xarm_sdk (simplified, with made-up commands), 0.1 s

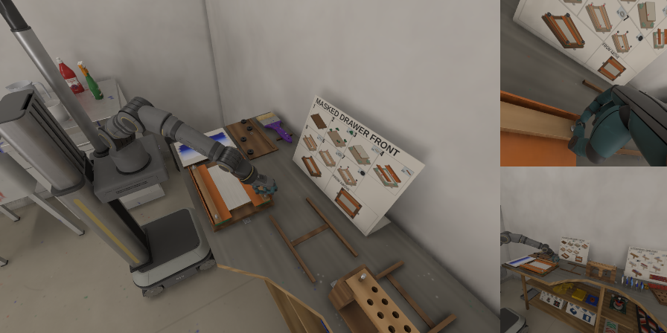R 474 -447 55, 1 -1 -100, 87 -50 2, 3, tips 15 27 90, 15 48 92, 6 37 56. Base. Camera 228 -887 703, 28 65 -71, 89 -45 -5
arm.set_servo_cartesian([474.2, -447.4, 54.8, 179.1, -0.2, 60.1])
arm.set_gripper_position(31)
arm.move_thumb(14.8, 27.2, 90.1)
arm.move_index(15.3, 48.2, 91.6)
arm.move_middle(5.6, 37.2, 55.6)
base.move(0.0, 0.0, 0.0)

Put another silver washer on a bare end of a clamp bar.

arm.set_servo_cartesian([474.8, -447.4, 49.5, 179.1, -0.2, 60.1])
arm.set_gripper_position(2)
arm.move_thumb(15.1, 30.2, 88.9)
arm.move_index(15.3, 45.4, 90.3)
arm.move_middle(5.6, 37.3, 55.5)
base.move(0.0, 0.2, 0.0)
